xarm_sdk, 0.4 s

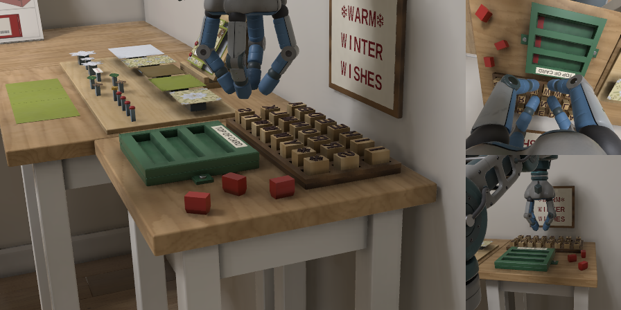R 567 -236 107, 0 0 -100, 64 77 0, 29, tips 0 -24 157, 24 0 157, 0 24 157, -24 0 157. Base. Camera 155 -1108 337, 38 86 -33, 91 -41 -4
arm.set_servo_cartesian([566.7, -236.0, 107.4, -180.0, -0.3, 140.5])
arm.set_gripper_position(153)
arm.move_thumb(0.0, -24.0, 156.9)
arm.move_index(23.8, 0.0, 156.8)
arm.move_middle(0.0, 23.8, 156.9)
arm.move_ring(-23.8, 0.0, 156.9)
base.move(0.0, 0.0, 0.0)

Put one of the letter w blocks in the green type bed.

arm.set_servo_cartesian([585.9, -221.4, 90.3, -180.0, -0.4, 134.8])
arm.set_gripper_position(157)
arm.move_thumb(0.0, -24.7, 156.8)
arm.move_index(24.6, 0.0, 157.0)
arm.move_middle(0.0, 24.6, 157.0)
arm.move_ring(-24.6, 0.0, 157.0)
